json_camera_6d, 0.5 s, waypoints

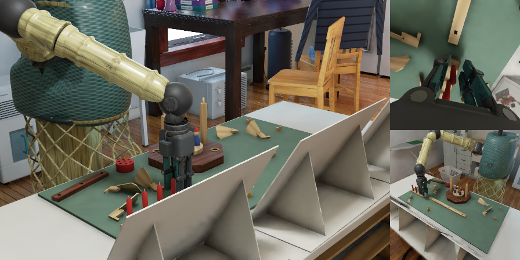R -45 141 1463, 2 94 34, 72 23 -65, 30. Base. Camera 702, -2 -94 -34
{"arm": {"position": [-0.045, 0.141, 1.463], "rotation": [0.691, -0.259, 0.675, 0.722, 0.226, -0.653], "gripper": 0.030}, "base": [0.000, 0.000, 0.000]}

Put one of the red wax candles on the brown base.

{"arm": {"position": [-0.045, 0.141, 1.463], "rotation": [0.689, -0.260, 0.677, 0.725, 0.222, -0.652], "gripper": 0.000}, "base": [0.000, 0.000, 0.000]}
